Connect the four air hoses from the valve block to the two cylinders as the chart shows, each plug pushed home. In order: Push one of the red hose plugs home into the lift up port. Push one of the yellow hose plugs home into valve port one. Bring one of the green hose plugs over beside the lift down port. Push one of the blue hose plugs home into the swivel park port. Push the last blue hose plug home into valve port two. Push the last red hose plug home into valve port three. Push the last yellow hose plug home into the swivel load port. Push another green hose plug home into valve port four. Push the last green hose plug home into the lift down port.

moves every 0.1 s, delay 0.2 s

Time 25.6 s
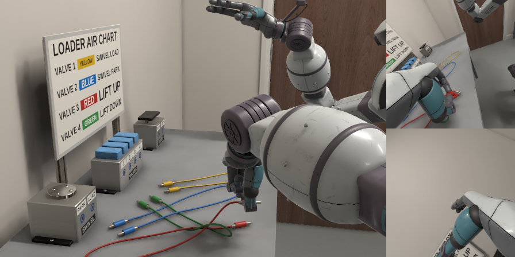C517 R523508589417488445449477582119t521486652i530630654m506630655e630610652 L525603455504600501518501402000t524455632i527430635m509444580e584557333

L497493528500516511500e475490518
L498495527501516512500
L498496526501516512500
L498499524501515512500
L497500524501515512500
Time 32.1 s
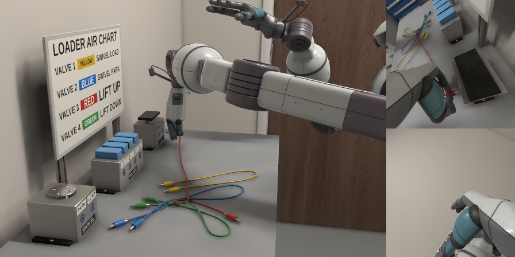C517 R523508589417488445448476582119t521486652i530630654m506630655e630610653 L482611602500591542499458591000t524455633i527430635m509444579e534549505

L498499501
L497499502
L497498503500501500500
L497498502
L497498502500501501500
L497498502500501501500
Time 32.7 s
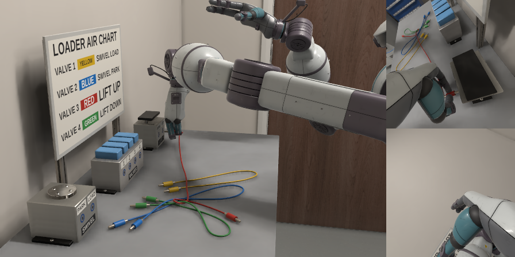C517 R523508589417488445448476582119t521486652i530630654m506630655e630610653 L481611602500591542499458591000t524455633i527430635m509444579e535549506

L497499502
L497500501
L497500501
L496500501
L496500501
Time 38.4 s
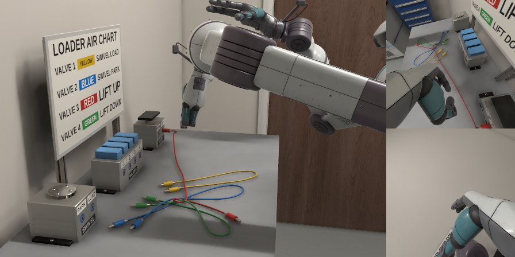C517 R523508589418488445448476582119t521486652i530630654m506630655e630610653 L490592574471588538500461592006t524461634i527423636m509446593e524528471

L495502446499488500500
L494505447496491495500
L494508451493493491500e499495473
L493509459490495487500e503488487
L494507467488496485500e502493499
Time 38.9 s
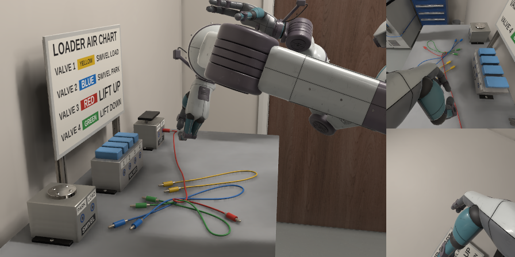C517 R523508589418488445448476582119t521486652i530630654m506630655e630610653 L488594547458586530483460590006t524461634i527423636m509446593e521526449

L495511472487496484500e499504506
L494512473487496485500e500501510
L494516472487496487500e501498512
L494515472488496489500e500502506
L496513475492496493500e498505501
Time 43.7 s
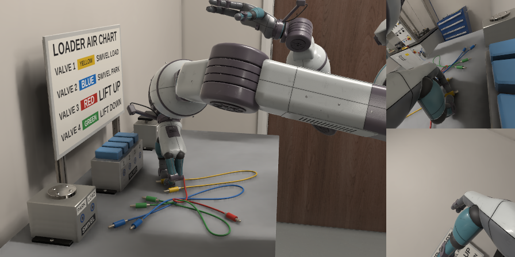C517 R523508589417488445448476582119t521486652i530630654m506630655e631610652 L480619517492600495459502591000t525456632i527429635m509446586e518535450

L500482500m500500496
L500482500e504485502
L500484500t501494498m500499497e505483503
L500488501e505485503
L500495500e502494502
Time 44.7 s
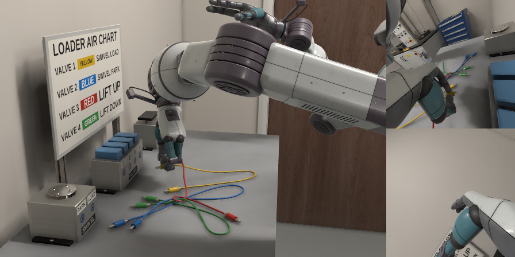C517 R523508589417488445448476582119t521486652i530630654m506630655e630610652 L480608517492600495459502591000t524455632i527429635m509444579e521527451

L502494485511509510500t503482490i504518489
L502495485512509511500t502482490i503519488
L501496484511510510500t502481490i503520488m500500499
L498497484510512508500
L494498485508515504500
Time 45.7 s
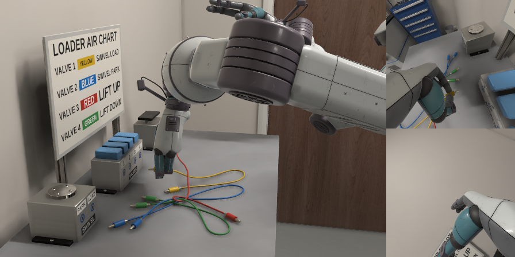C517 R523508589418488445448476582119t521486652i530630654m506630655e630610652 L476606506485594532497468595000t525455633i527430636m509444579e525523416

L481507502506508495500e497513496
L476509504504504498500e495511506
L476508506
L480503505
L489500502
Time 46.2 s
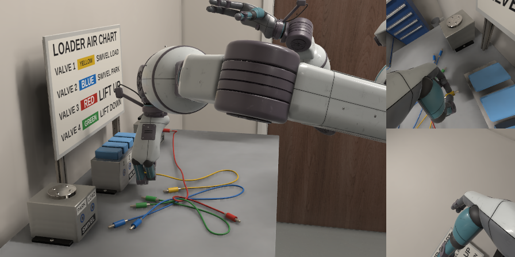C517 R523508589417488445448476582119t521486652i530630654m506630655e630610652 L467610508501591542507458591000t525455633i527430636m509444579e523530413

hold
hold
hold
hold
hold
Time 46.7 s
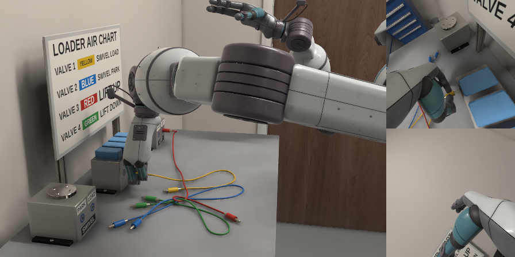C517 R523508589418488445448476582119t521486652i530630654m506630655e630610652 L463610508500591542507458591000t525455633i527430636m509444579e522531415

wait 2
L498499501
L496499502
L496500503
L496500503
L496499502
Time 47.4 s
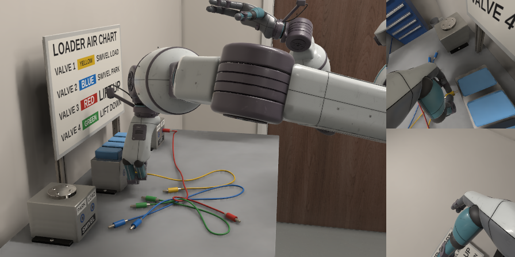C517 R523508589417488445448476582119t521486652i530630654m506630655e630610652 L462610509500591542507458591000t525455633i527430636m509444579e522531416

L496499501
L497500500
L497501500
L496500501
L495500501
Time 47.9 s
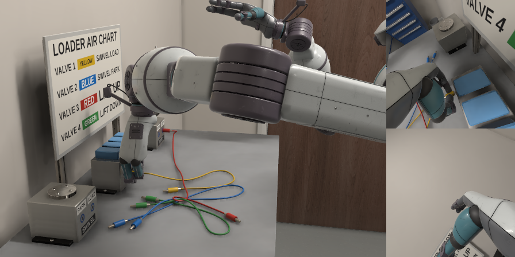C517 R523508589417488445448476582119t521486652i530630654m506630655e630610652 L460610510500591542507458591000t525455633i527430636m509444579e521532418

L494500501
L499501500
hold
hold
hold
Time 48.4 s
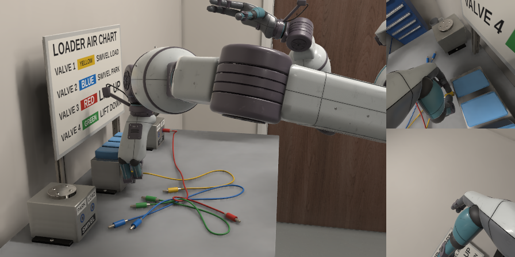C517 R524508589418488445448476582119t521486652i530630654m506630655e630610652 L460610510500591542507458591000t523454633i527430636m509444579e521532418

hold
hold
hold
L499500499
L500501498
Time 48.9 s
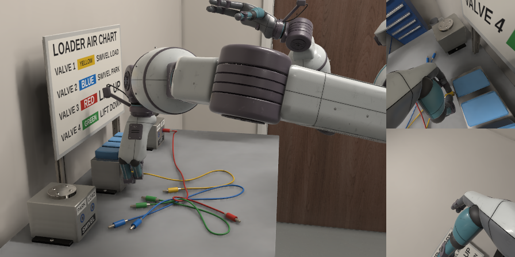C517 R523508589418488445448476582119t521486652i530630654m506630655e630610652 L460610510500591542507458591000t523454633i527430636m509444579e521532418

hold
hold
L499500500
L498500501
L497500501
L495500501
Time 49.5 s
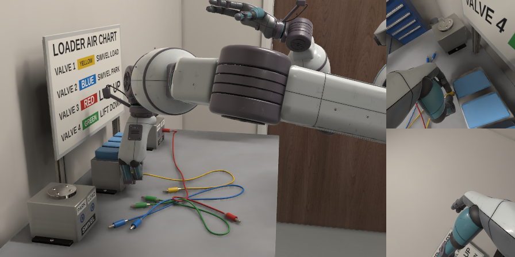C517 R523508589418488445448476582119t521486652i530630654m506630655e630610652 L460610509500591542507458591000t524454633i527430636m509444579e521532417

L494500501t505481490i504520487
L500500500
hold
L499501500
hold
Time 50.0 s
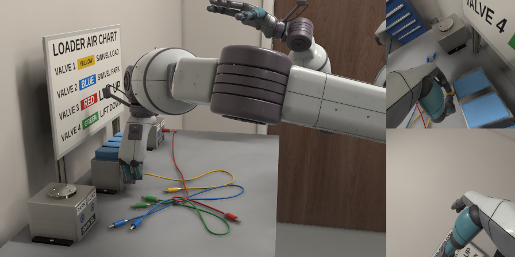C517 R524508589417488445448476582119t521486652i530630654m506630655e630610652 L460610510500591542507458591000t524454633i528430636m509444579e521532417

hold
hold
L499500500
L500498500500501501500
L501498500500501502500
hold
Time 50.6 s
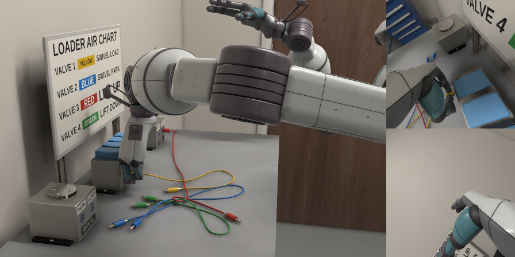C517 R523508589418488445448476582119t521486652i530630654m506630655e630610652 L460610509500591542507458591000t524454633i528430636m509444579e521532417

L500499501
L498500501
L497500501
L497501501
L496500501
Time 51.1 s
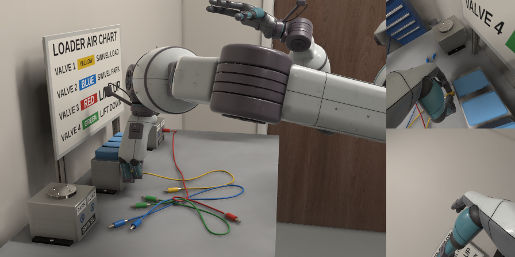C517 R523508589417488445448476582119t521486652i530630654m506630655e630610652 L460610510499591542508458590000t524455633i528430636m509444579e522532417

L495501501
L495501501
hold
L501501500
hold
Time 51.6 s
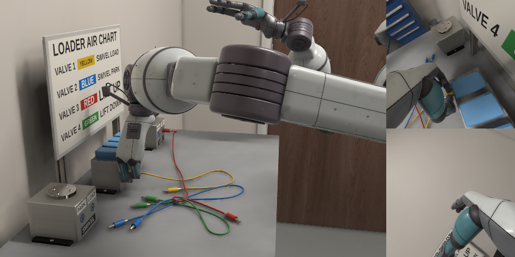C517 R524508589417488445448476582119t521486652i530630654m506630655e630610652 L458610510499591542508458590000t524454633i528430636m509444579e521532418

hold
hold
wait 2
L501500500t502489495i502511493
L502500500t500499500i500501500
L504501500t500501500i500499500
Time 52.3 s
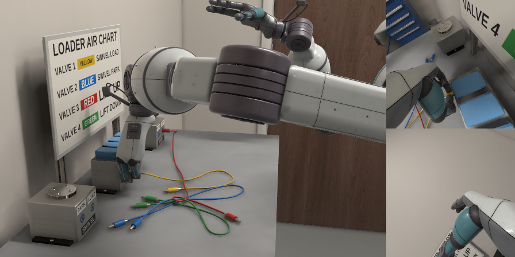C517 R523508589417488445448476582119t521486652i530630654m506630655e630610652 L458610510498591542508458590000t525455633i528430636m509444579e521532418

L506501500501501500500
L510501499t500501499i500499499
L512502499500501500500t499496498i500504498m500502514
L510502499500501500500m500502512
L507502500t500496499m500501509
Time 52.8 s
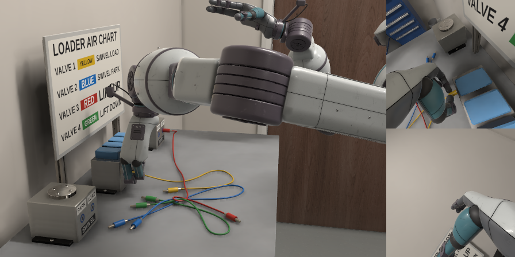C517 R523508589418488445448476582119t521486652i530630654m506630655e630610652 L462610510499590543509458590000t525456633i528428636m509444579e522532416

Lt500497499i500503499m500499500
L500500500m500499498
Lm500500498
L498499500m500500498
L495499500t500498500
L493498500i501502499
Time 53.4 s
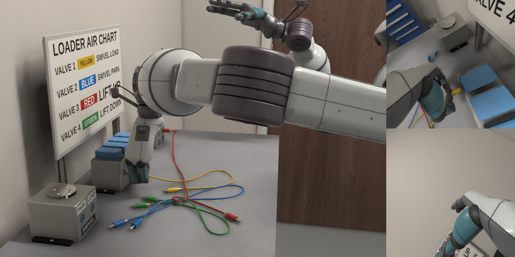C517 R523508589418488445448476582119t521486652i530630654m506630655e630610652 L464611509499590543510458590000t524453632i528432634m509446588e522532414

L491498500t501497499i501503499m500500498
L489498501500500500500t501497499i501505498
L487499501t501496498
L486499501i501507496
L485500501
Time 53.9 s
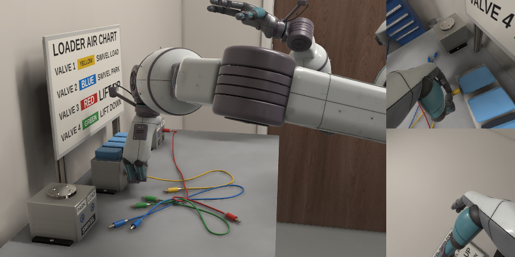C517 R524508589418488445448476582119t521486652i530630654m506630655e630610652 L463610509500590543510458590000t524451632i527430636m509446586e522532415

L484500502t502496498i502509495
L484500502t502495498i502510494
Li502511494
Lt502497499i502510495
hold
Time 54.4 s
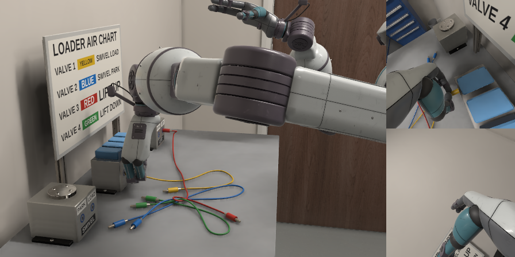C517 R525508589418487445449476582119t521486652i530630654m506630655e630610652 L462610509500591542510458590000t523449631i527429637m509446585e522533416

Lt508498500i501508496m500500501
L494501502
L497502502
L499502501t505499500i501504498
Lt500499500i500501500m500500499
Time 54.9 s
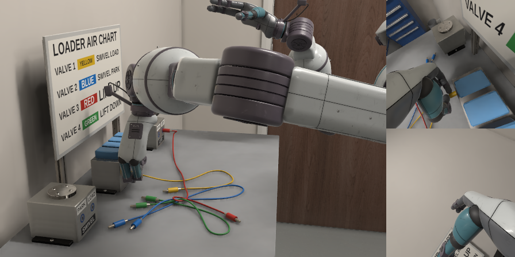C517 R524508589418488445448476582119t521486652i530630654m506630655e630610652 L460609509499590543510458590000t516451631i527429637m509446586e521532416

L499502502t499500500i500499500
L501502502t499501500i500498500
L504503502i500498500
L508504501500501500500t500502500i500498500
L509503501t509498500i501507496m499500506
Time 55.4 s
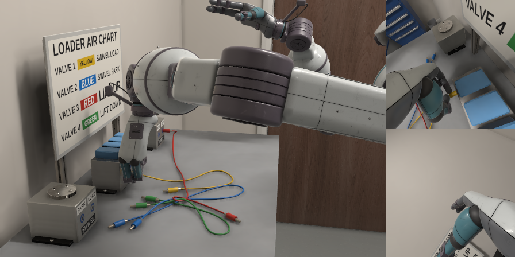C517 R523508589417488445448476582119t521486652i530630654m506630655e630610652 L460609509499590543510458590000t516451631i527429637m509446585e522532415

L507501500t509497500i501508496m499500505
L504500500i501508496m500500502
L501500500t504496500m500500498
L499500501t503496499m500500497
L498500500t502495498i501505497m500500496
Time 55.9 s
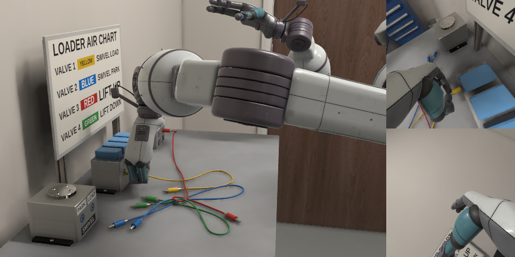C517 R523508589418488445448476582119t521486652i530630654m506630655e630610652 L464611509499590543511458590000t522451632i527432635m508446590e522533414

L496499500t502495498i501506497
L494499500t502494498m500500497
L491498500t503494497i502507496e500498503
L489498500t503493497e500496505
L487498501t504492497i501508496
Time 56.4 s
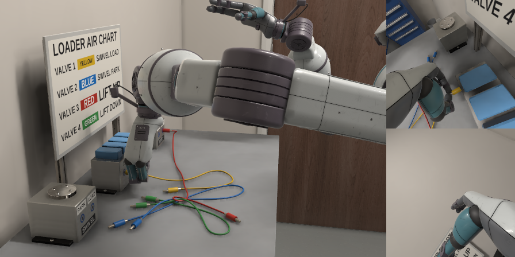C517 R524508589418488445448476582119t521486652i530630654m506630655e630610652 L463610510500590543511458590000t522451632i527432635m509446585e522533414

L487500502t505492496i501509495
L488501502t505492496i502510494
L488500502t505491496i502511494
L487500502
Lt505490495i502513493
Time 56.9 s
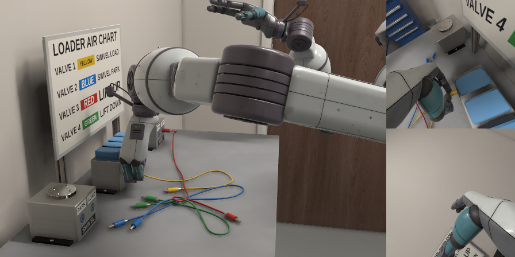C517 R524508589418488445448476582119t521486652i530630654m506630655e630610652 L461610509500590543511458590000t520450632i527431636m508446584e522532416

Lt505489494i503514492
hold
Lt505488493i503515491m500499499
L491501501t506490494i503514492
L496501500t504498497i501506495m500500503
L499501499t504507500i500496498m500500503
L499501500t502511501i498492499m500500508
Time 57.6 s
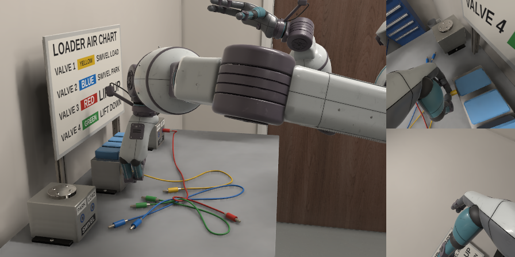C517 R524508589418487445449476582119t521486652i530630654m506630655e630610652 L461610509499590543510458590000t521450632i528430636m508445583e522532416

L500500500t502512502i499490500m500500507
Lt503511502i499493501m500500506
L501495498t501502500i500499500
L502487494t500499500m500500501
L507477491
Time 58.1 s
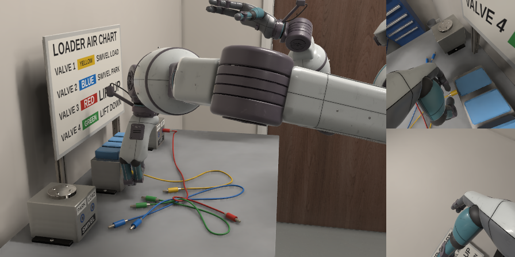C517 R523508589417488445448476582119t521486652i530630654m506630655e630610652 L461610509499590543511458590010t524463633i526421635m509445592e522532415

L517471490
L524470490499501501500
L526476491496502502500e510480489
L523485491493501505500
L517494492491501509500
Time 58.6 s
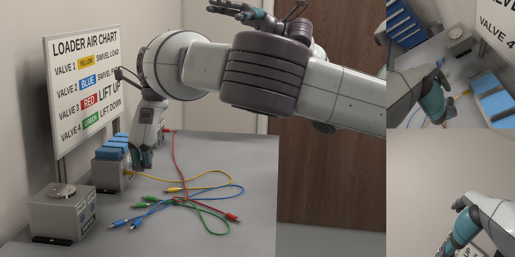C517 R523508589418488445448476582119t521486652i530630654m506630655e630610652 L468597505498591542512458590007t524461633i526422635m509446593e525526409

L512502491489502513500
L509507489489503514500
L508511488488505511500
L506514485487508507500
L505516485487510501500
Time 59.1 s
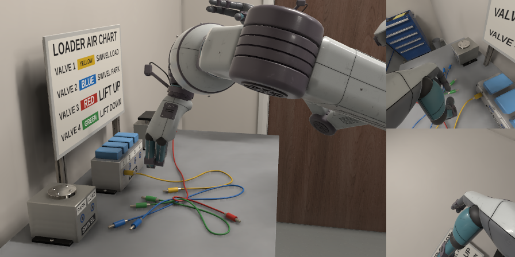C517 R523508589418488445448476582119t521486652i530630654m506630655e630610652 L475596499481595527522477595007t524461633i526422635m509446593e529518407

L503514487487510494500e499497507
L502513489488508491500
L502511490489506493500
L503510491492504496500
L502505495496502499500
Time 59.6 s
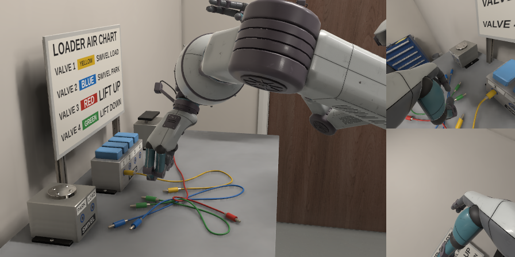C517 R523508589417488445448476582119t521486652i530630654m506630655e630610652 L478604491489599508537497593007t524461633i526422635m509446593e529516410

hold
hold
hold
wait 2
L494508504499498500500
L488516507499496500500
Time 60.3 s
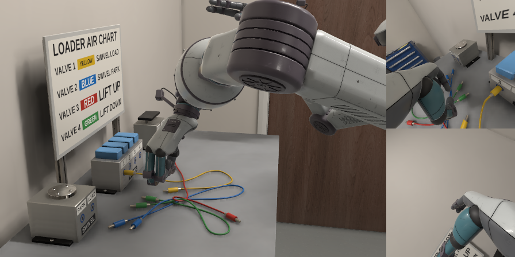C517 R523508589417488445448476582119t521486652i530630654m506630655e630610652 L478606489491600503539501592007t524461633i526422635m509446593e528517411

L488522508500495500500
L491521506500495501500
L495519502
L499515501
L501510502
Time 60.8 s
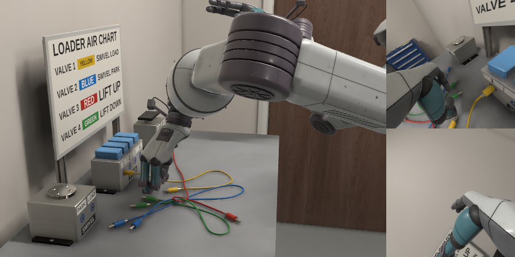C517 R523509589417488445448477582119t521486652i530630654m506630655e630610652 L474614492491600501533502594007t524461633i526422635m509446593e525522417

L502506504e499500505
L502502507
L503501508
L503501508
L502502506
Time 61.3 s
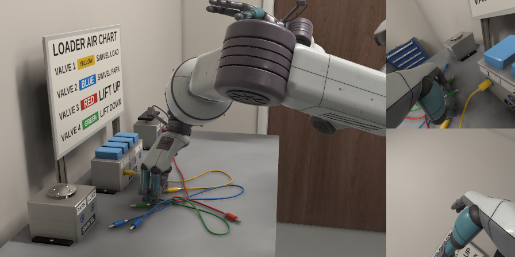C517 R523508589417488445448476582119t521486652i530630654m506630655e630610652 L474618494490599501533502594007t524461633i526422635m509446593e523524420

L501505504
L500507501
L500506500
hold
hold
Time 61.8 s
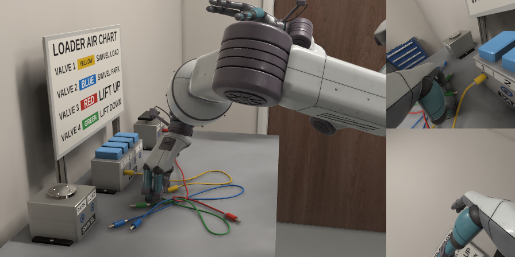C517 R523508589417488445448476582119t521486652i530630654m506630655e630610652 L475620496490599501533502594007t525461633i526422635m509446593e522525423

Lt499500500i500501500
Lt500497499i501504499m500500497
L501501499t500495498i501506498m500501496
L501500499
L503499499m500500496
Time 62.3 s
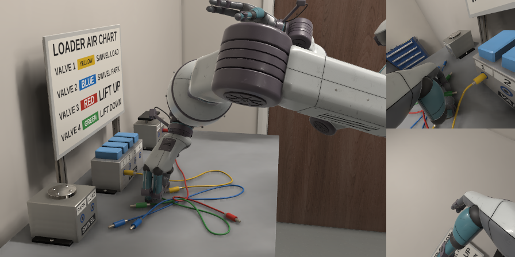C517 R523508589418488445448476582119t521486652i530630654m506630655e630610652 L475620496490599501533502595005t524460632i527423635m509446592e522525423

L505499498t499502502i499498502m500500496
L504501499
L502503499m500500501
L501504500t500502500i500497500m500500503
Lt500499500i500502500m500500504
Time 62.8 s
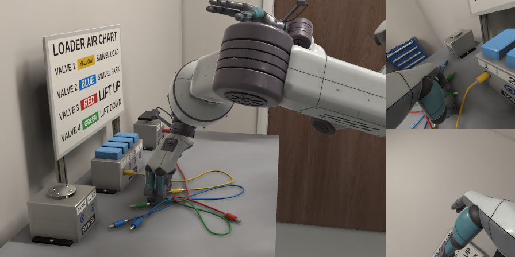C517 R523508589418488445448476582119t521486652i530630654m506630655e630610652 L476620496490599501533502595002t524458633i527426635m509446586e523525422

Lt500497499i500504499m500500501
L500502500t501495499i501506499m500500497
L500498500i501505498
L500493500t501495498i501505498m500500496
L500488500t500496499i500504499m500500496
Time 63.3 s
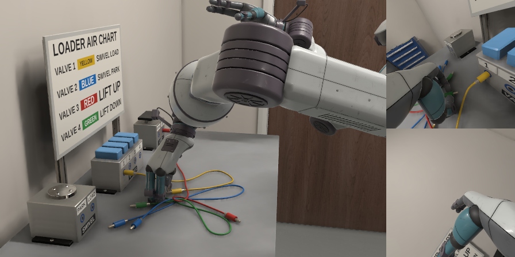C517 R523508589418488445448476582119t521486652i530630654m506630655e630610652 L476620496490599501533502595000t524457632i527427634m509446588e523525422

L500485500t500498500i500502500m500500496
L500482501
L500481501m500499498e505487499
L500483500t500497499i501503498
L500487500m500499500
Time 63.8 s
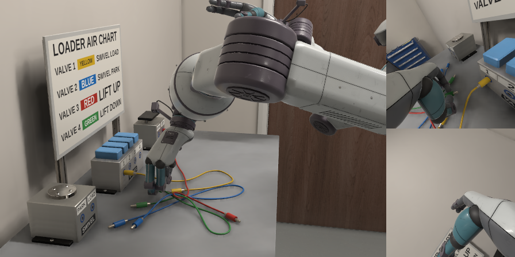C517 R523508589418488445448476582119t521486652i530630654m506630655e630610652 L476614496490599501533502594000t525456633i527427635m509446582e524522421

L500492500
Li500503499
hold
hold
hold
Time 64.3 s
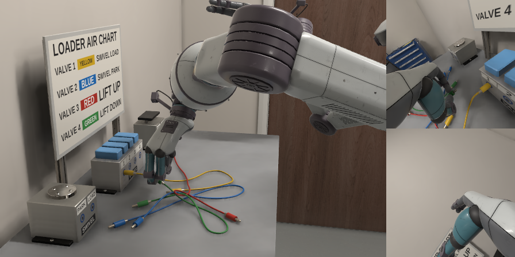C517 R523508589418488445448476582119t521486652i530630654m506630655e630610652 L476608496490599501533502594000t525456633i527428635m509445581e525519420

hold
hold
hold
L502494509502500500500t500496498i501504498m500500501
L504487518503500501500t500493497i501506497
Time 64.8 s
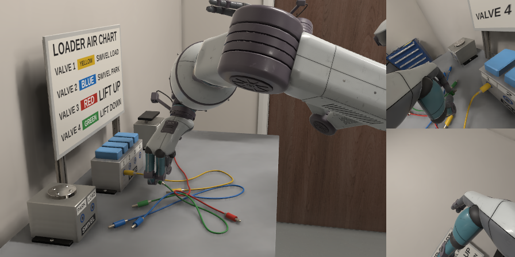C517 R523508589417488445448476582119t521486652i530630654m506630655e630610652 L476609496490599501533502594000t524456633i527428635m509445581e525519420

L507480526505500505500t501491496i502509496m500500499
L509479531508500509500m500500498
L510482533510500512500m500499497
L510487533510500514500i501509495e503489510
L510492532510500515500
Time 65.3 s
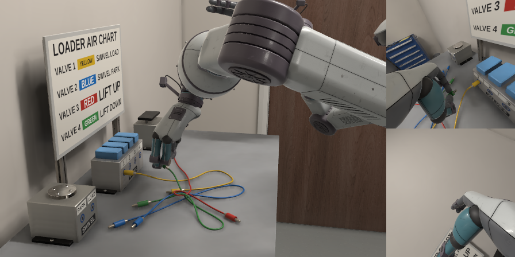C517 R523508589418488445448476582119t521486652i530630654m506630655e630610652 L479601508481598510533496594000t524456633i528428636m509445581e526516424

L510496534510500516500
L511500538510499515500t502489495i502510494
L512503543510499513500t502491496i502509495
L512505548508500507500e497504537
L511506551506501501500
